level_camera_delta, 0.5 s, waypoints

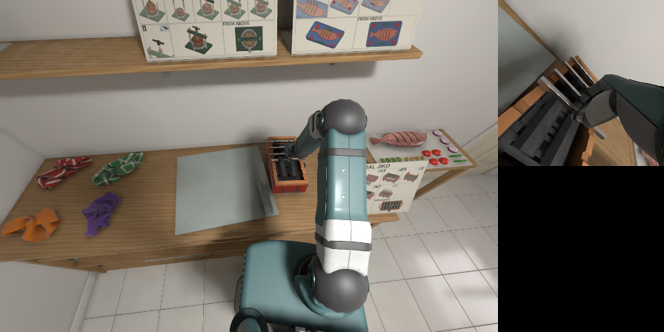R 215 799 607, 9 100 0, -6 1 100, 5, tips 15 37 124, 21 56 125, 4 57 125. Base. Head 7 55. Camera 953, 0 82 57, 100 0 0

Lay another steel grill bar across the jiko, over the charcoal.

R500515500500500500495t501511496i499494497m499497499 B500500500
